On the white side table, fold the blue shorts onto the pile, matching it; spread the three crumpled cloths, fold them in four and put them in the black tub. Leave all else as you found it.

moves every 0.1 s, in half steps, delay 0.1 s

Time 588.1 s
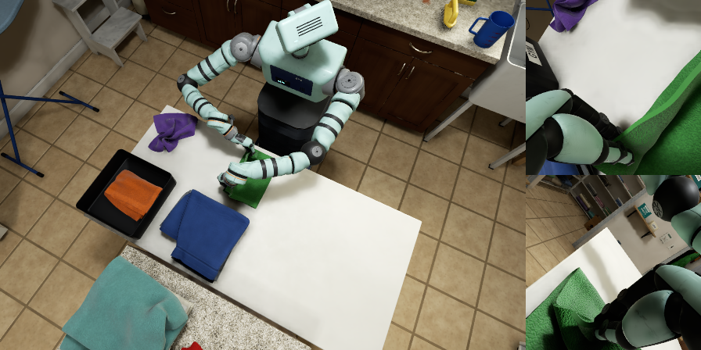C568 R489789391527593474584464459000t512533605i518541605m503540604e417772469 L469790352519596481587474458000t513466606i518455606m504457606e547746372

R485520511501498494500 L487520509497500492500
R485520511503498493500 L487520509497500492500
R487518509503498493500 L489518508497498492500
R491514509501498494500 L493514507498498494500
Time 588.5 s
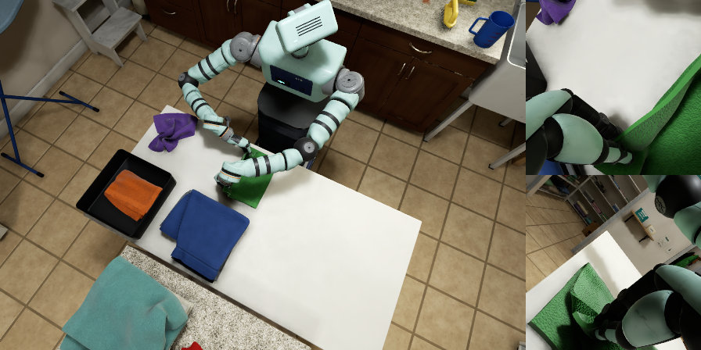C568 R486794393532592476583461460000t512533605i518541605m503540604e417775474 L465795354525594479585468459000t513466606i518455606m504457606e540746377

L498506504499500496500
R501500502502500499500
hold
hold
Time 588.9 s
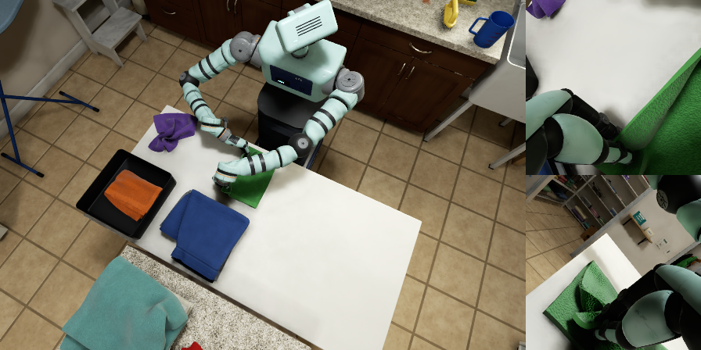C568 R484796394534591477582459460000t512533605i518541605m503540604e418776475 L464796354528594479584466459000t513466606i518455606m504457606e538746379

hold
hold
R496498505500498497500 L501496504499500498500
R490498510503498493500 L497498507498500497500
R485498513503498490500 L495498506498500497500
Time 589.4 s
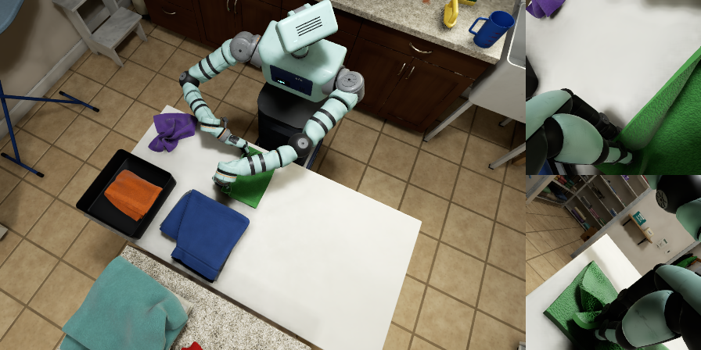C568 R484796394536591478582458461000t512533605i518541605m503540604e417776476 L464796354529593478584465459000t513466606i518455606m504457606e536745380

R487498512501498492500 L496496505498500497500
R493498507501498494500 L501496504
hold
hold
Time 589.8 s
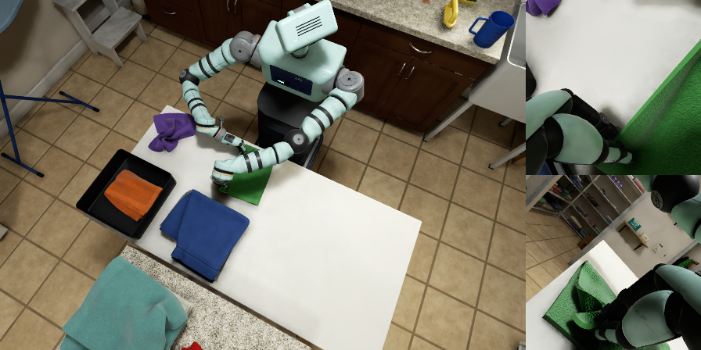C568 R481796396541589480580454461000t512533605i518541605m503540604e417777479 L462797355531592477583463460000t513466606i518455606m504457606e534744382

hold
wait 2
R504498502
R504500502
hold
